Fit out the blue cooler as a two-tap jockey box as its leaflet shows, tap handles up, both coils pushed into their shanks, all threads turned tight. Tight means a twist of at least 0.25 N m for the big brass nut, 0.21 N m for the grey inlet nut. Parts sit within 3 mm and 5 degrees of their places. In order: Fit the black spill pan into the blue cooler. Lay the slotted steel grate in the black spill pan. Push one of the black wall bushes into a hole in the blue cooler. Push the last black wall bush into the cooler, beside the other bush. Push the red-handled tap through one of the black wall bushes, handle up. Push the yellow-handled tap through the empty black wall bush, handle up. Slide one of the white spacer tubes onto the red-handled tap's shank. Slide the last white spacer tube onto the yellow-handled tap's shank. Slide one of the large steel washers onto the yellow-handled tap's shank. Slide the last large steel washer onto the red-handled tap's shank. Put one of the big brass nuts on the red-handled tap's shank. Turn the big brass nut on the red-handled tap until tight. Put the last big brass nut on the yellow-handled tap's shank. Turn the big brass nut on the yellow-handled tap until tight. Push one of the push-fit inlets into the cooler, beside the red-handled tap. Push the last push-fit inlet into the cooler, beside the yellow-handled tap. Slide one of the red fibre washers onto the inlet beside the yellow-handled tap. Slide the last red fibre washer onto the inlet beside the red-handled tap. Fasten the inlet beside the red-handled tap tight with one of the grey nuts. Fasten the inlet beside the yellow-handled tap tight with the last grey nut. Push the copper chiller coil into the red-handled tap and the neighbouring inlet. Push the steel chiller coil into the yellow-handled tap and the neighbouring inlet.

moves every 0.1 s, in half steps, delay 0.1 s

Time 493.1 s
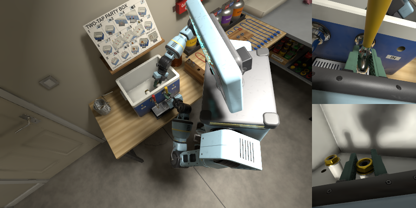C562 R464738412461588474575547547030e541660470 L484730390449534579585502553022e498732273

R503506508521500472500
R503504508520500472500
R505504509520502470500
R503504508520500470500
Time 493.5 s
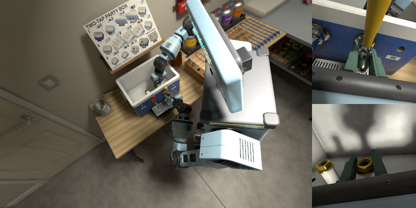C562 R466739413484598489583519552030e531657465 L484730390449534579585501553023e498732273

R504502506520500470500
R504502506520500472500
R504500506520500472500e448484459
R504500506520502470500
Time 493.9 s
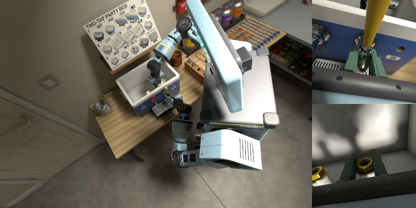C562 R467739414506600503584493553030e520654457 L484730390449534579584501553023e498732273

R504500506520502470500
R504500506520502472500
R504498506520500472500
R504498506520500472500
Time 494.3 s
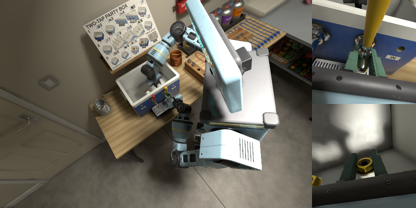C562 R468739415528595517580467551030e510653448 L484730390449534579585501553023e498732273

R504498506520502472500
R504496506519502473500
R501498503512502483500
R499498502505500494500
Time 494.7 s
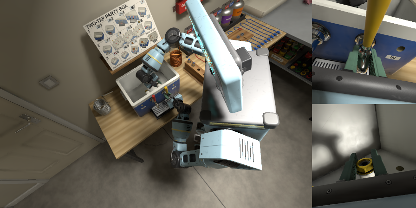C562 R469738415542587526573450546030e503656439 L484730390450534579585501553023e497732272

hold
hold
R499500502500502500512
hold
hold
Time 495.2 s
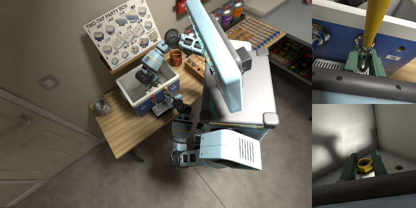C562 R469738415542587526574450546042e503656439 L484730390450534579585502553023e497732272

hold
R496502498492500512500
R493504497481498531500e537480548
R489504495469498549500e564478576
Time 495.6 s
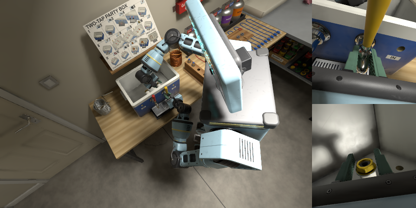C562 R469739415537590523577457548042e507654444 L484730390450534579585501553023e498732273

R488504492461500561500
R486504492457500566500
R484500491456500568500
R484496491459500565500
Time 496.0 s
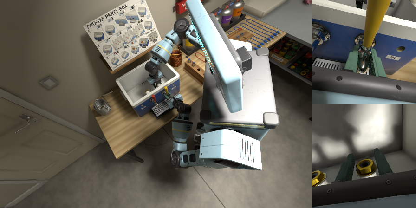C562 R466739414492600496584509553042e528655463 L484730390449534579585502553023e498732272

R488494492463500558500
R492496494472500542460
R497498497486500520460
R498500499498500505460
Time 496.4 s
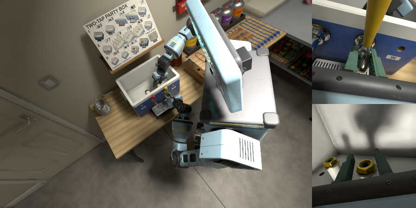C562 R464738412457586474574550545031e543661471 L484730390449534579584502554023e498732272

R498502499500500500470
hold
hold
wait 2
R502504501508498486500
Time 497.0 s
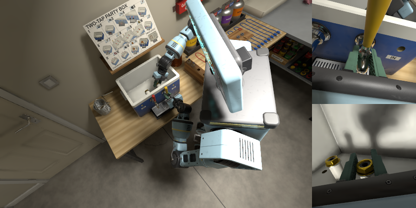C562 R464738412457586473574550545030e543661471 L484730390449534579584502554023e498732273

R506506501518498475500e455474479
R506506501520498470500
R506506501520500470500
R508504502520500470500
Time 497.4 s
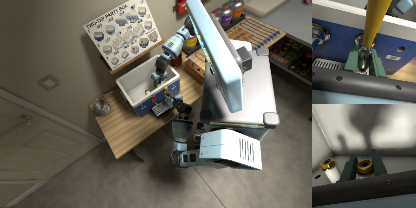C562 R465739413476596485581529551030e533656466 L484730390449534579584501554022e498732273

R508504502520500470500
R508504502519500469500
R508502502519500469500
R506502501519500469500
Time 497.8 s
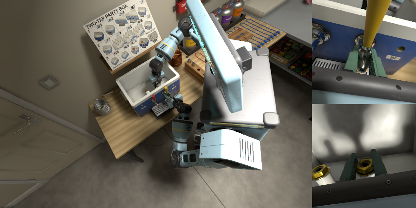C562 R466739414498600499585503553030e522654459 L484730390449534579584501554023e498732273

R506500501519500469500
R506500501518500471500
R506500501518500471500
R506500501519500469500e453498450
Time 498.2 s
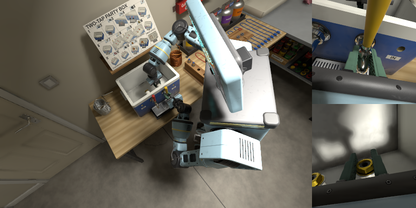C562 R468739415519597513582477552030e512653450 L484730390449534579584502554023e498732273

R507498499520500470500
R507498499520500470500
R507498499517500473500
R503498497510500483500
